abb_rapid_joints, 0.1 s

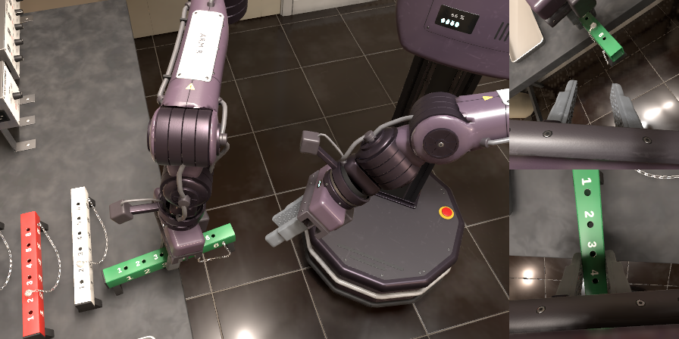R joints 91 37 -95 59 -81 -11 155, 646 -343 899, 19 -18 -97, -69 -73 0, 25. L joints 110 4 -117 86 -28 -1 -91, 564 -185 972, 38 -57 -73, -92 -13 -38, 39. Torso joints 688. Camera 906 -80 1639, -53 -23 -82, -40 92 1
T_ROB_R: MoveAbsJ [91.5,37.4,-95.0,59.5,-80.7,-10.7,155.1], vmax, fine, tool0;
T_ROB_R: g_MoveTo 24.5;
T_ROB_L: MoveAbsJ [109.8,4.2,-116.6,86.4,-27.7,-1.1,-90.9], vmax, fine, tool0;
T_ROB_L: g_MoveTo 39.1;
Set_torso [687.7];

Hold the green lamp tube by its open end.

T_ROB_R: MoveAbsJ [90.8,34.6,-93.9,56.9,-83.5,-12.1,164.9], vmax, fine, tool0;
T_ROB_R: g_MoveTo 0.0;
T_ROB_L: MoveAbsJ [103.3,5.7,-114.1,86.7,-23.4,-8.8,-83.8], vmax, fine, tool0;
